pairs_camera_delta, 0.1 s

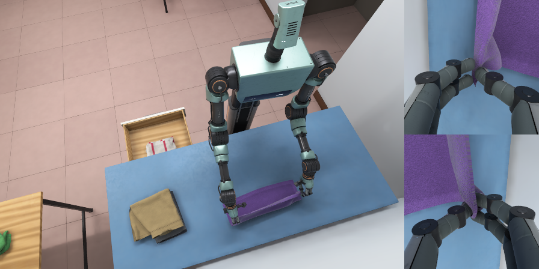R 189 494 1295, 23 75 62, 23 58 -78, 0, tips 0 -5 146, 12 7 146, -12 5 146. L 608 352 1339, 11 79 61, -29 -56 78, 0, tips 0 13 145, 12 -3 147, -12 -5 147. Base. Camera 2301, -4 -40 -91

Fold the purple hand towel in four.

R: position x=-5 y=-9 z=+14 rotation rx=-0.7 ry=+0.3 rz=-0.5 thumb thumb_x=+0 thumb_y=+28 thumb_z=-18 index index_x=+0 index_y=-21 index_z=-11 middle middle_x=+0 middle_y=-21 middle_z=-11 | L: position x=-5 y=-12 z=+14 rotation rx=-1.0 ry=-0.5 rz=-0.6 thumb thumb_x=+0 thumb_y=-27 thumb_z=-15 index index_x=+0 index_y=+24 index_z=-14 middle middle_x=+0 middle_y=+22 middle_z=-12 | base forward=+0 left=+0 turn_left=+0.0
